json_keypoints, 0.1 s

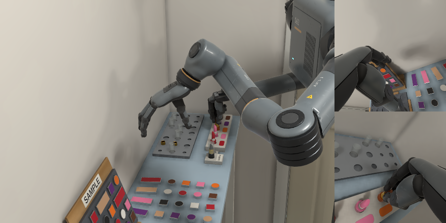R 302 -395 50, 0 0 -100, 40 -91 0, 3, tips 17 37 123, 24 56 125, 6 57 125, -13 40 64. L 514 75 273, 0 0 -100, -100 0 0, 96, tips 17 13 122, 29 -106 123, 6 -107 125, -18 -107 121. Base. Camera 552 1168 821, -4 -91 -42, -100 6 -4
{"right": {"points": [302.2, -395.9, 170.4, 297.5, -385.1, 50.4, 306.6, -405.7, 50.4], "thumb": [16.9, 37.2, 123.5], "index": [24.3, 55.6, 124.7], "middle": [5.6, 56.9, 125.1], "ring": [-13.2, 40.3, 64.2]}, "left": {"points": [514.0, 75.3, 393.5, 455.9, 75.3, 273.5, 571.9, 75.3, 273.5], "thumb": [16.9, 12.6, 122.0], "index": [29.1, -106.0, 123.5], "middle": [5.6, -106.9, 124.6], "ring": [-18.0, -107.0, 121.0]}, "base": [0.0, 0.0, 0.000]}

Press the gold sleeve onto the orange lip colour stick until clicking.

{"right": {"points": [302.2, -395.8, 170.1, 298.1, -386.1, 50.2, 306.1, -404.3, 50.1], "thumb": [17.9, 48.1, 120.5], "index": [24.3, 50.7, 122.8], "middle": [5.6, 50.9, 122.1], "ring": [-13.2, 40.3, 61.3]}, "left": {"points": [513.9, 75.6, 393.6, 455.8, 75.5, 273.6, 571.8, 75.5, 273.6]}}
